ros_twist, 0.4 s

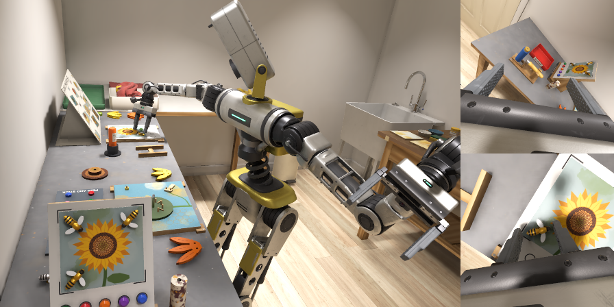R 157 -684 53, 30 16 -94, 47 -88 0, 53. L 300 619 351, 85 -10 -51, 14 -90 41, 110. Base. Camera 826 822 660, -59 -70 -39, -79 60 12

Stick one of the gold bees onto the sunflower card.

right_twist: {linear: {x: 0.006, y: 0.005, z: 0.002}, angular: {x: 0.00, y: 0.00, z: 0.00}}
right_gripper: {position: 0.053}
left_twist: {linear: {x: 0.000, y: 0.000, z: 0.000}, angular: {x: 0.00, y: 0.00, z: 0.00}}
left_gripper: {position: 0.110}
cmd_vel: {linear: {x: 0.000, y: 0.000}, angular: {z: 0.000}}
